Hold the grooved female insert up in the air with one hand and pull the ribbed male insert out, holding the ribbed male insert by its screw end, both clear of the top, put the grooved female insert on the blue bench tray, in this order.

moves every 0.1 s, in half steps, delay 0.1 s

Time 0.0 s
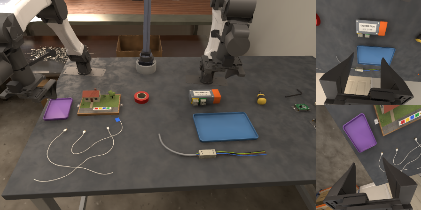C542 R409622386501600499600499492075 L558611407499600500600501492075

hold
L499504493500506500500
L495510481500514500500
L489516463497526501500
L483522441497540503500
L481526425494550504500
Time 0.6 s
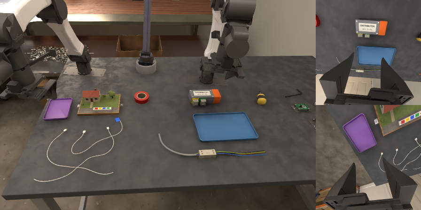C542 R409622386501600499600499492075 L557613405499600501599501487075

L481530416492558503500
L479530415491560505500
L479528415491562505500
L480528414493564506500
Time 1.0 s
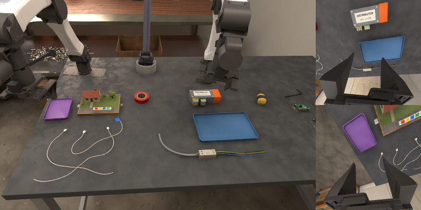C542 R409622386501600499600499492075 L554617394499600500594501465075

L480526414493564506500
L479526415495564507500
L476524416495564507500
L476524416495564507500
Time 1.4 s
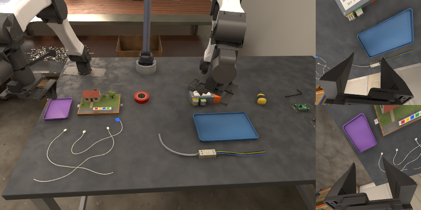C542 R409622386501600499600499492075 L551621382497600499579502439075

L474526418495566507500
L476530418495566507500
L477532421496566505500
L479534422496566505500
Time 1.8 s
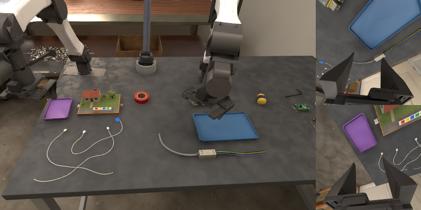C542 R409622386501600499600499492075 L548624370494600498558502419075

L478538424496566505500
L478544428496566505500
L478550432496566505500
L480552444496560505500
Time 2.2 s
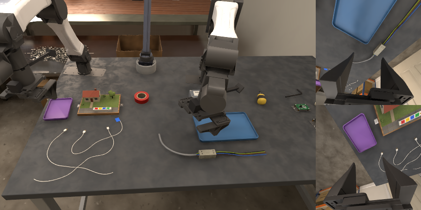C542 R409622386501600499600499492075 L545630359493600499533502406075

L485546459495550507500
L487536473496538505500
L490522483496526505500
hold
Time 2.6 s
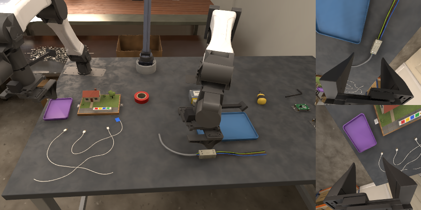C542 R409622386501600499600499492075 L544636354491600500511501401075

hold
L494508493
L495518487500506500500
L494532478501508498500
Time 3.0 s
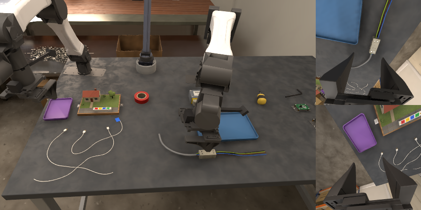C542 R409622386501600499600499491075 L543637353491600499507500400075

L495544472501510498500
L494550467499512497500
L496554472499510497500
L495554476497510497500
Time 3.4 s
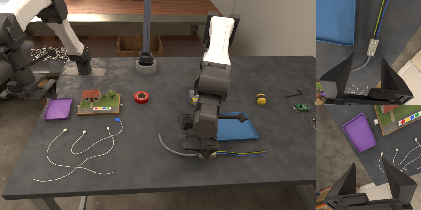C542 R409622386501600499600499492075 L542643350492600501504502400075

L497548481
L497540486
L499528487
hold
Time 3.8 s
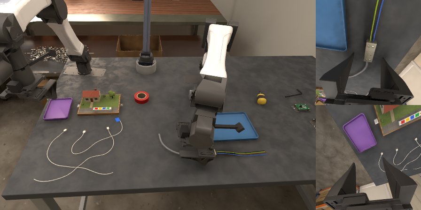C542 R409622386501600499600499492075 L542650349492600502501502400075

hold
L500506494498502499460
L500506494498502499460
L502506496498502499460
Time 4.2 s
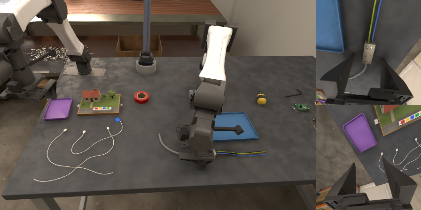C542 R409622386501600499600499492075 L542651348492600501501501400053

L501506498501502498460
L502504496501502498476
hold
hold
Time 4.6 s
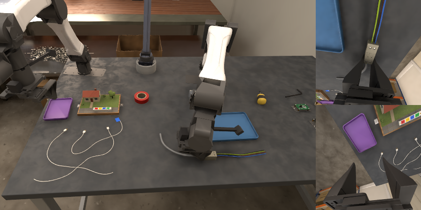C542 R409622386501600499600499492075 L542651348493600501501501400020

hold
R515494500496502498491 L498488506498498504500
R530486500493504497500 L495470513497494507500
R551474502486506492500 L487448525498484516500
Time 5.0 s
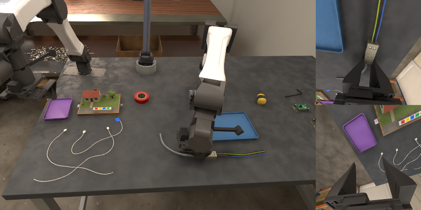C542 R409622386501600499600499492066 L542651348493600501501501400020

R571464501480510490500 L476430531496474526500
R584460502478512486500 L466426535498468536500
R592458504476514486500 L457426541501464544500
R595458501474516485500 L446428540504462547500
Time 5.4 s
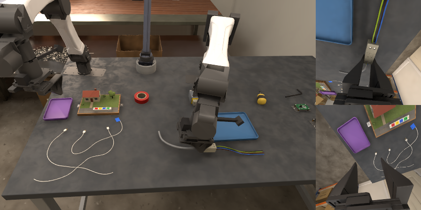C542 R419617388504600491599495491066 L540641352483598496510498401020

R598456500474518485500 L439426542508462549500
R597454497475518483500 L433428541513464551500
R596454499475518483500 L429430540518464551500
R595454501475518483500 L428432542524466551500
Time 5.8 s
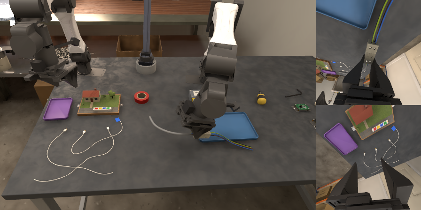C542 R433611389509597479598488487066 L533631357463593493526503404020

R592454502475518483500 L427430541529468549500
R593452500475518483500 L427430541533470546500
R591452499474518485500 L428430543538470544500
R590452498474520485500 L429432544543470542500
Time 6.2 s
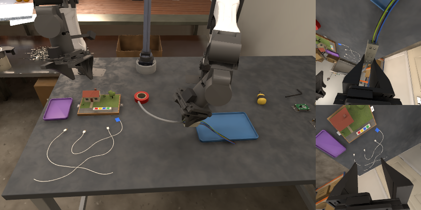C542 R447604391515593468597479485066 L524622360446584495537519409020

R586450497474520485500 L430436542547470539500
R585450494474522485500 L433440541552472537500
R587450493474520485500 L435444540553472533500
R590450492473520487500 L436444538556474532500
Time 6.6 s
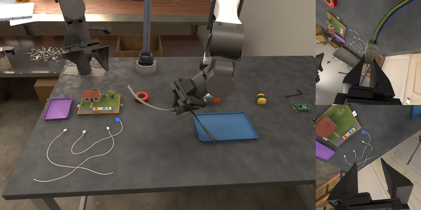C542 R460598393520588457594471483066 L515613364433574501543540419020

R589450490473520487500 L437444537557474528500
R587450489472522484500 L439446533558472527500
R586450486472522484500 L441446532559472525500
R588452482472522484500 L443448528560472523500
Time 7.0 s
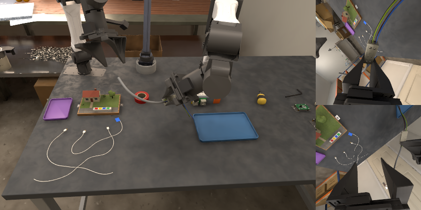C542 R474591394522581446591463483066 L507607367424564508545562435020

R592454478474522485500 L442446524558472522500
R592462471478520486500 L444446520559470520500
R587472467 L446444514557470519500
R569488464 L455448509550474516500
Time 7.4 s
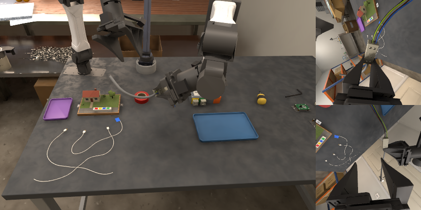C542 R489585393524573436588456482066 L500601371418555513546578459020

R547504465 L464454504541478515500
R524510473
hold
R506500490496504498500
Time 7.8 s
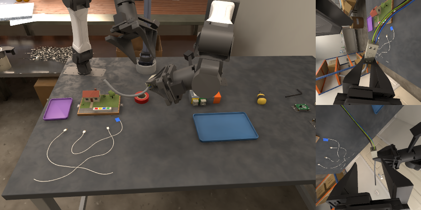C542 R496586389523572434586454480066 L496596371414549513545586478020

hold
R503496493
L495488502
hold
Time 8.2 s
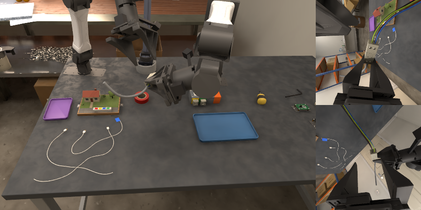C542 R496586388522571433586454480066 L495595371413548513545587481020

hold
hold
hold
hold
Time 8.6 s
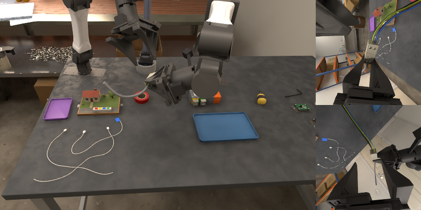C542 R496586388522571433586454480066 L495595371413548513545587481020

hold
hold
R517510479494502500478
R530522465490504502500
R541532450488504504500
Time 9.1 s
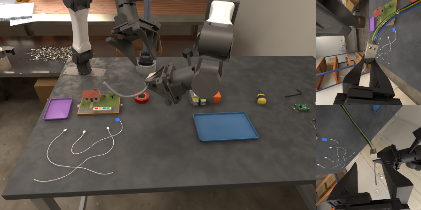C542 R497586388522571433586454480053 L495595371413548513545587481020

R543536444483504504500
R533528447483504504500
R526520452484502502500
R515510465487502501500
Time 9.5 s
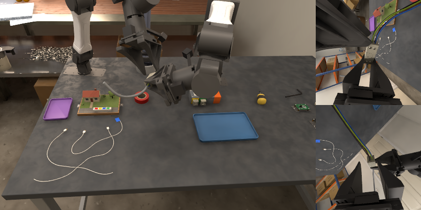C542 R502593382519569430587456480044 L495595371413548513545587481020

R510502476
R506498485
R505498489496500500460
R501500492496500500460
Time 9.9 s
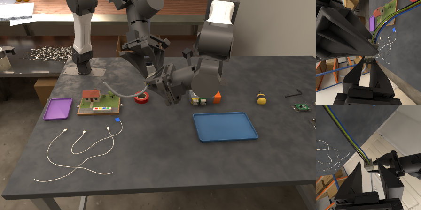C542 R504593379519566427587455481044 L495595371413548513545587481020

R500500494497500501460
R504498495496500498479
hold
R504498495
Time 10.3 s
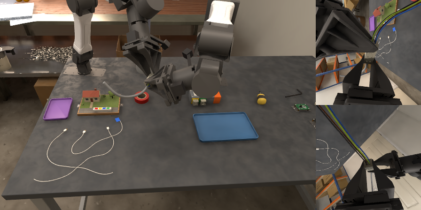C542 R503594378518566427588456481020 L495595371413548513545587480020

hold
hold
hold
hold
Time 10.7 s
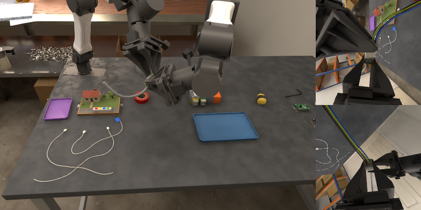C542 R503594378518566427588456482020 L495595371413548513545587480020

hold
hold
hold
hold
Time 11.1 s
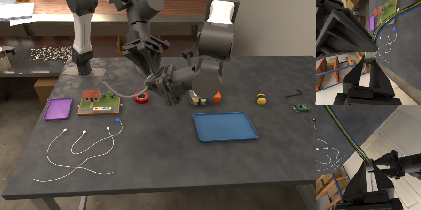C542 R503594378518566427588456482020 L495595371413548513545587480020

hold
R506500502501498498500 L497490503502500505500
R512510522509492499500 L495492487493498506500
R522522546518484499500 L493494471484496506500
R526532567527478498500 L491494453474496506500
R529540586535472499500 L491494440465494507500
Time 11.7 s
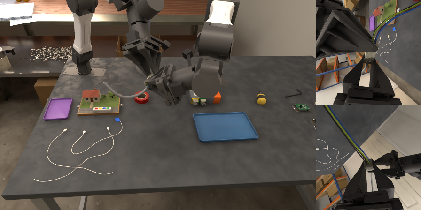C542 R504594379518566427588456482020 L496595370413548513545587480020

R530546604543466501500 L490494426458494508500
R532552620550462499500 L488494419452492510500
R533556629553462498500 L490494411452490512500
R535558634 L489494407452488512500
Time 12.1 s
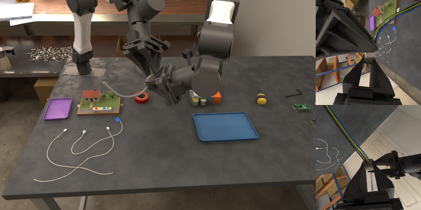C542 R505594380519566427588456483020 L496596370413548511546587480020

R535556634551460502500 L485492401450490510500
R531554632550456506500 L483490402447496508500
R510534589538468503500 L484492439465504507500
R499516549526478496500 L491500475480510507500
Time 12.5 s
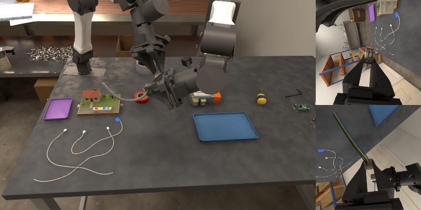C542 R509600394529577444590459489020 L494595359411546500543583465020

R499506534520484493500 L497506492487510505500
hold
hold
L499498502
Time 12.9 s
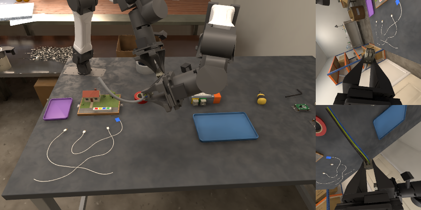C542 R509602398534581453590458491020 L494595357411545499541581459020

L499498502
R498498506503498499500
hold
hold
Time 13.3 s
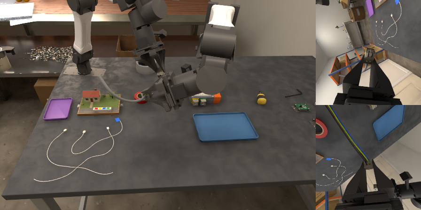C542 R510602399535582454590457492020 L494595357410545500540581458020

hold
hold
hold
hold
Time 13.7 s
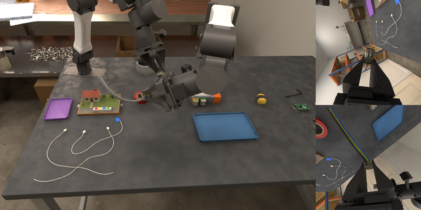C542 R510602399535582454590457492020 L494595357410545500540581457020

hold
hold
hold
hold
